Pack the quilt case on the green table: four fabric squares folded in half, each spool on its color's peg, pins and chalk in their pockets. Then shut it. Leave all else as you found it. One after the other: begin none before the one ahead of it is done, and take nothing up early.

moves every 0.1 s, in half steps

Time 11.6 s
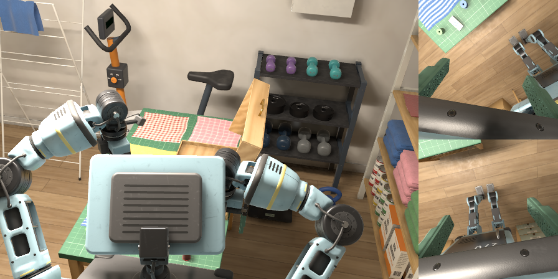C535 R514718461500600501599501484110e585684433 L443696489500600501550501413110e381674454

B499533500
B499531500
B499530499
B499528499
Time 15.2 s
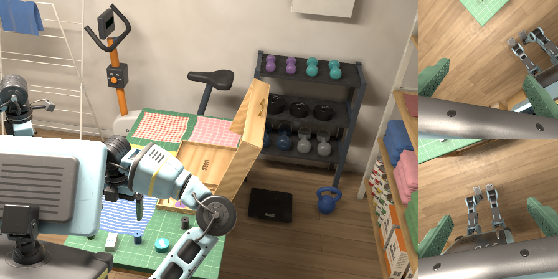C535 R444718471500600501597501476110e512684437 L375696505500600501542501409110e311674476

B502537489
B502536489
B501535489
B501533490
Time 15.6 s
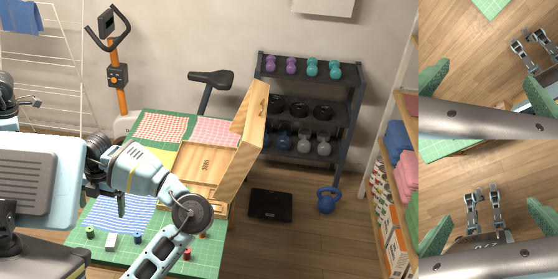C535 R431718474500600501596501472110e498684438 L363696511500600501539500408110e299674483

B501530491
B501527491
B501524492
B501521494
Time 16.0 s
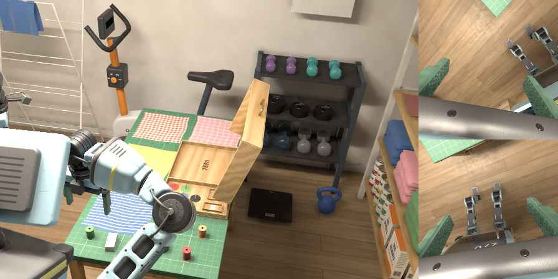C535 R422718476500600501595501470110e487684438 L355696515500600501537501407110e289674489

B500517495
B500513496
B500510497
B500506498
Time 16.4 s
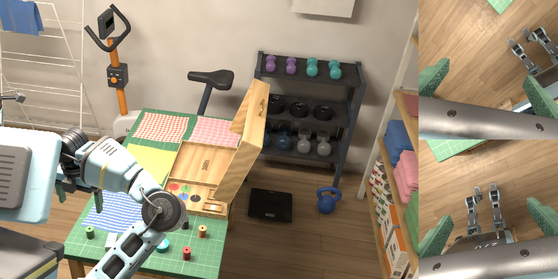C535 R417718477500600501595500469110e482684439 L350696517500600501535501407110e284674492

hold
B500501499
B501503497
B501506494
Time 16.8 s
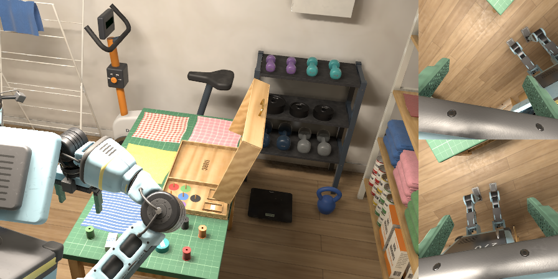C535 R417718477500600501595501468110e481684439 L350696517500600501535501406110e284674493

B501508492
B501510491
B501512489
B501514487
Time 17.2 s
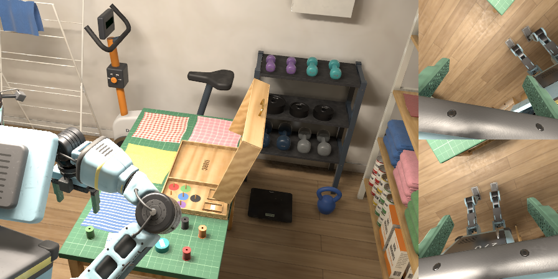C535 R415718478500600501594501465110e478684437 L350696520500600501532501405110e283674497

B502515485
B503517484
B503519482
B502522480
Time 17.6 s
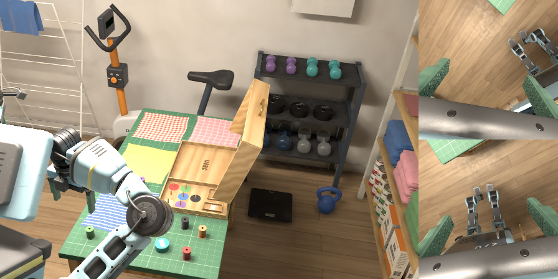C535 R412718478500600501592501462110e473684435 L349696523500600501528501404110e281674505

B502523478
B503524477
B504526475
B504528473
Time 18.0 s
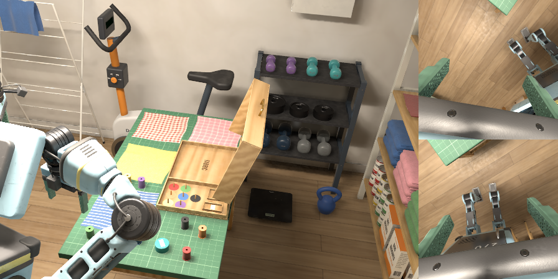C535 R407718479500600501589501454110e465684432 L347696529500600501521501402110e278674515

B504529472
B504530471
B504532470
B505533469
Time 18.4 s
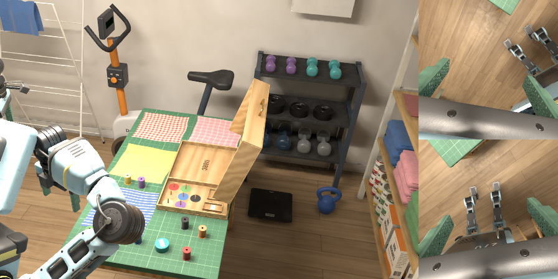C535 R401718481500600501584501446110e455684428 L347696536501600501512501401110e276674528

B505534468
B505535467
B505536465
B505537464
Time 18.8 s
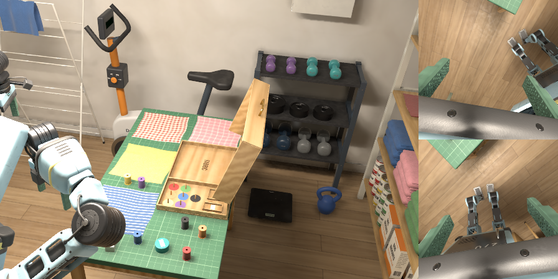C535 R395718484500600501579501438110e443684426 L346696544501600501501501400110e276674544

B505538464
B505538464
B506538463
B506539462
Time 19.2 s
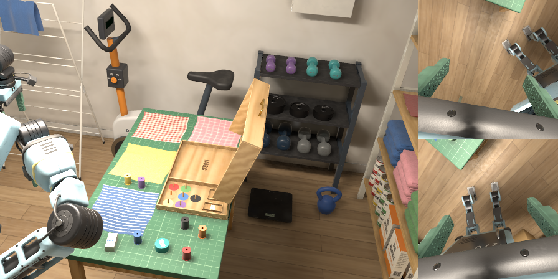C535 R390718488500600501572501431110e430684425 L347696552501600500492501400110e277674560

B506540462
B506540463
B505540462
B505540462
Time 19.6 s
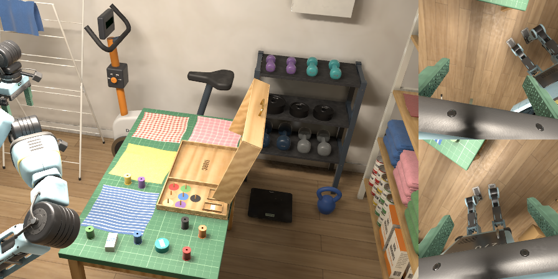C535 R384718492500600501564501423110e416684425 L349696561501600500480501402110e280674578

B506539462
B506539463
B506539463
B505539463
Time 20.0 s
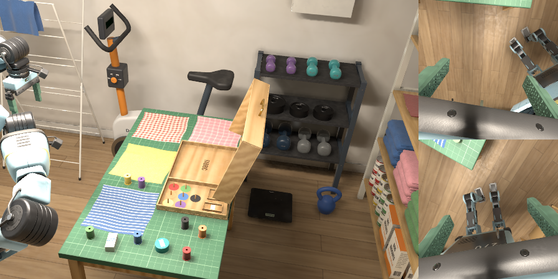C535 R378718498500600501553501415110e403684427 L352696571501600500467501405110e286674594

B505539463
B505538464
B506537465
B505536466
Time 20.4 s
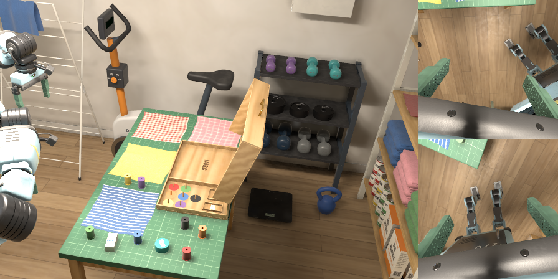C535 R373718504500600501543501410110e390684430 L356696579501600500457501410110e292674610

B505534467
B505534467
B505533468
B504532469
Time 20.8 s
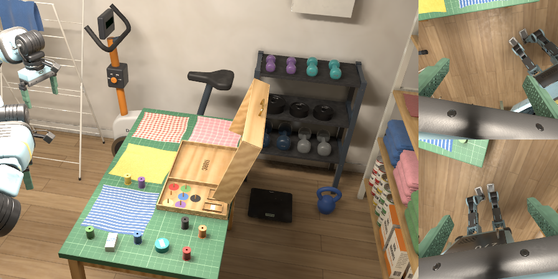C535 R370718509500600501534501406110e379684434 L360696586501600500448501414110e300674623

B504531471
B504529473
B504527474
B503526475
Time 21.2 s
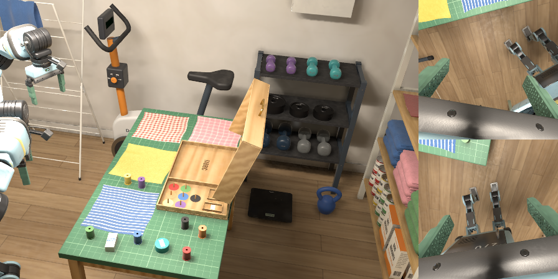C535 R367718514500600501526501403110e370684439 L364696591501600500441501419110e307674633

B503525476
B503523478
B503521480
B502519482
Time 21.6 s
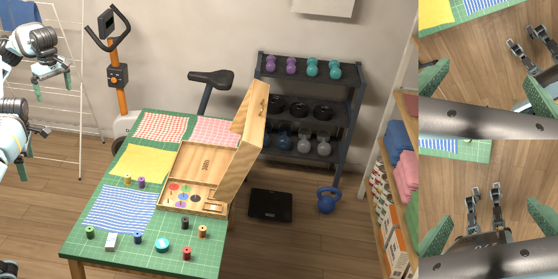C535 R365718518501600501519501402110e363684443 L367696596501600500436501423110e314674641

B502517483
B502515485
B502514487
B501512489
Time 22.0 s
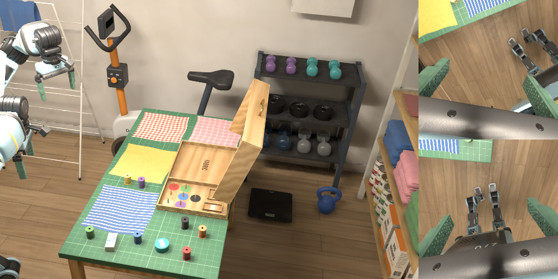C535 R364718521501600501514501401110e359684446 L370696598501600500432501427110e319674646

B501510491
B501508493
B501505495
B500503497
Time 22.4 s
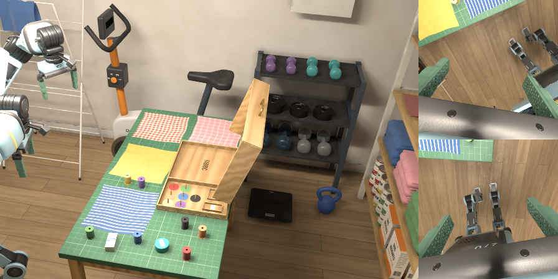C535 R364718523501600501512500401110e357684447 L371696600501600500430501428110e321674649

hold
B500502499
B501503499
B502506498
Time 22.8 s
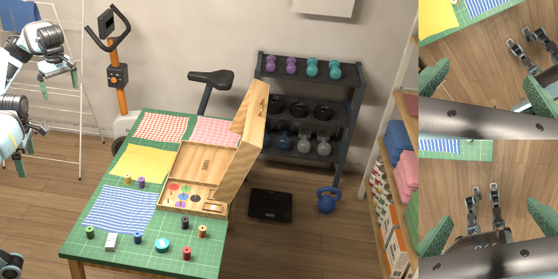C535 R364718523501600501512501401110e356684448 L372696600501600500430501428110e321674649

B502509498
B502511497
B503513496
B504516495
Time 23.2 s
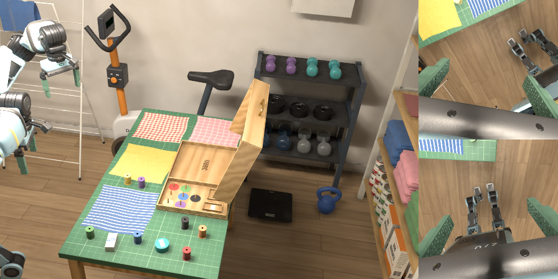C535 R364718527501600501511501401110e356684452 L373696604501600500430501429110e323674654

B504518495
B505521495
B506523494
B506525493
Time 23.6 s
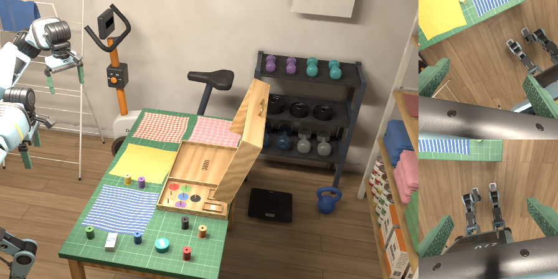C535 R365718535501600501509501400110e356684460 L375696611501600500428501430110e326674662

B506526492
B506528492
B507530492
B508532491
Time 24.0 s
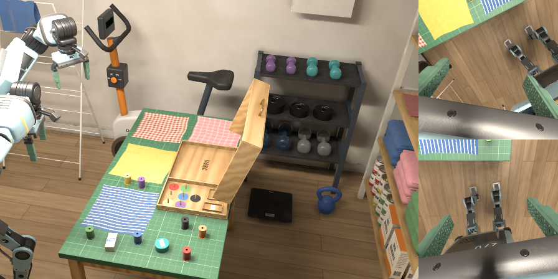C535 R366718545501600501507501400110e355684470 L378696621501600500427501432110e330674673

B508533491
B508534490
B508535490
B509537490
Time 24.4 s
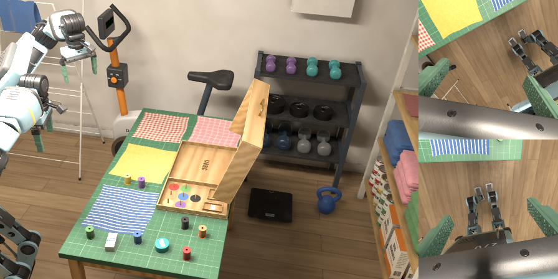C535 R368718556501600501504501400110e355684483 L382696632501600500425501434110e336674687

B509538490
B509538489
B509539489
B509539489
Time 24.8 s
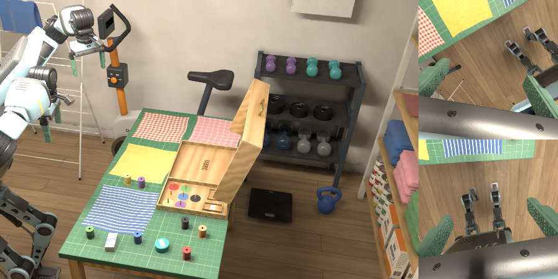C535 R371718572501600501500501400110e355684498 L388696647501600500423501437110e343674702

B509539489
B510539489
B510539489
B509539489
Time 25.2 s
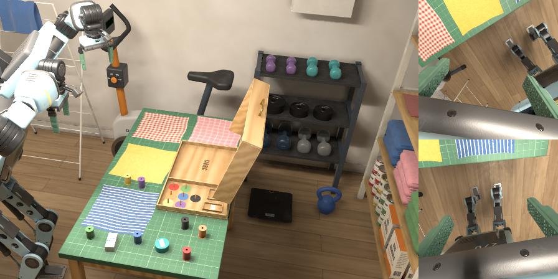C535 R374718584501600501497501400110e356684513 L393696659501600500421501439110e351674717

B509539489
B509538490
B509537490
B509536490
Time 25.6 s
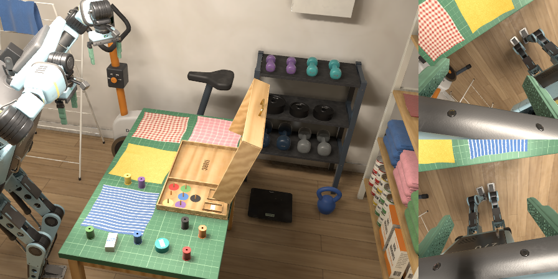C535 R378718600501600500494501400110e357684528 L399696675501600500419501442110e359674732

B508536490
B508534490
B508533491
B507531491
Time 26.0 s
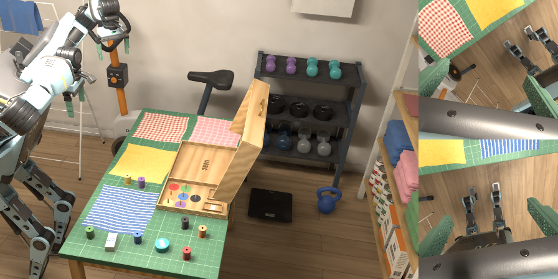C535 R381718613501600500491501400110e358684541 L405696686501600500417501445110e366674745

B507529492
B507528492
B506526493
B505524493
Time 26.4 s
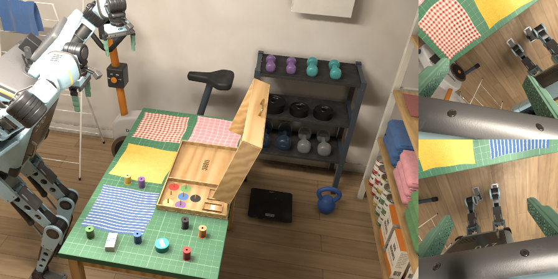C535 R385718623501600500488501401110e360684551 L410696696501600500415500447110e373674755

B505522494
B505520494
B504517495
B504515496
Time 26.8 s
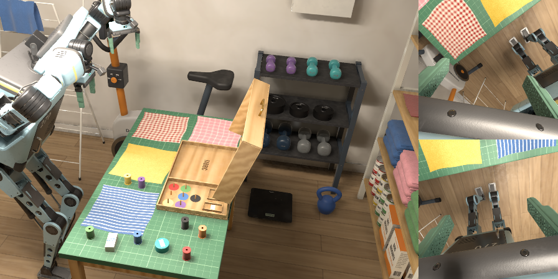C535 R387718630501600500486500401110e361684559 L414696702501600500415500448110e378674763

B503513497
B502511497
B502508498
B501505498
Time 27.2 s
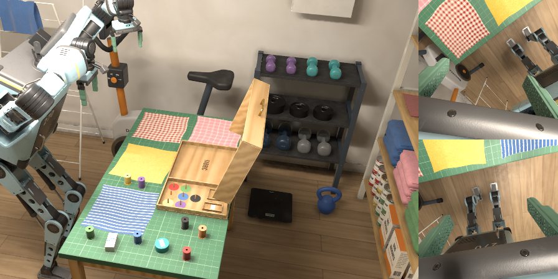C535 R389718634501600500486500401110e362684563 L416696706501600500414500449110e380674767

hold
hold
hold
hold
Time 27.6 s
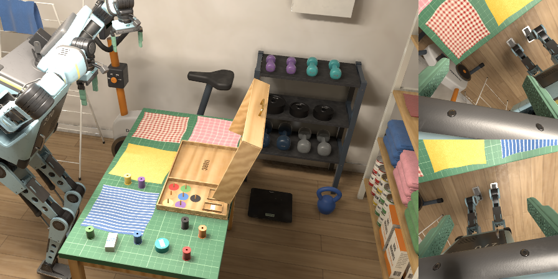C535 R388718634501600500485501401110e362684564 L416696706501600500414501449110e380674767

hold
B501500500
B508501500
B520503500
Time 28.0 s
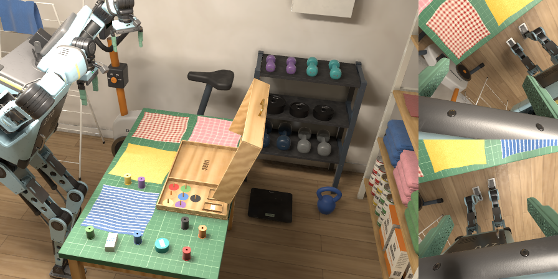C535 R389718634501600500485501401110e363684563 L416696706501600500414501449110e382674767

B534505499
B546507499
B555508499
B558508500
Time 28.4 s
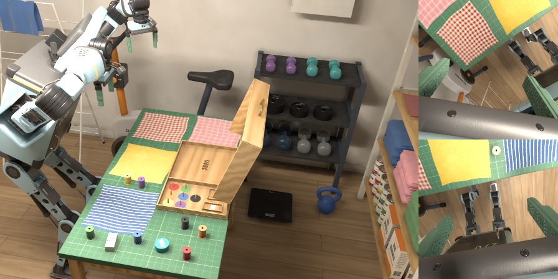C535 R409718634501600500485501401110e382684563 L436696706501600500414501449110e401674767

B558508500
B553508499
B545507499
B535505500
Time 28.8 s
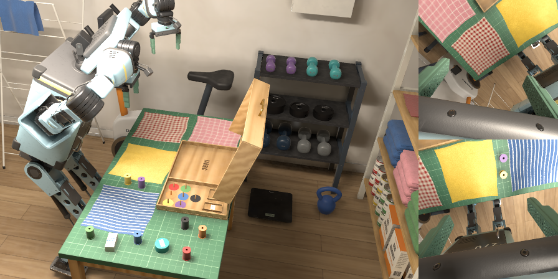C535 R433718633500600500485501401110e405684563 L461697705501600500414500449110e425674766

B521503500
B508501500
hold
hold
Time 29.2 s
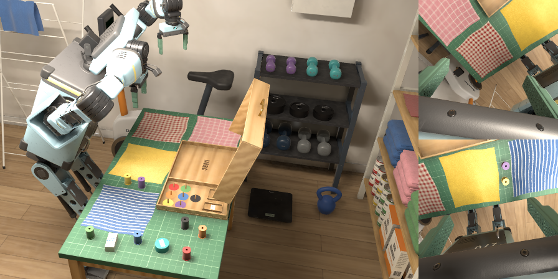C535 R439718633500600500485501401110e411684563 L466696705501600500414500449110e431674766

hold
hold
hold
hold
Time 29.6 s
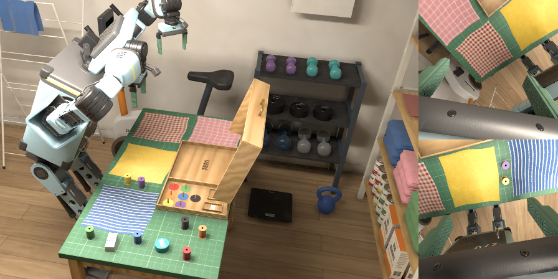C535 R438718633501600500485501401110e411684563 L466696705501600500414500449110e430674766

hold
hold
hold
hold
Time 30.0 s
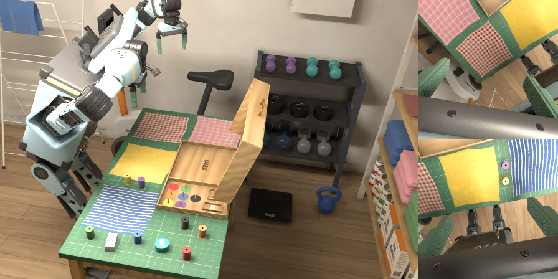C535 R438718633501600500485501401110e411684563 L466696705501600500414501449110e431674766

R499500503
R496502506504500503500
R495504512506502504500
R494506519512502505500
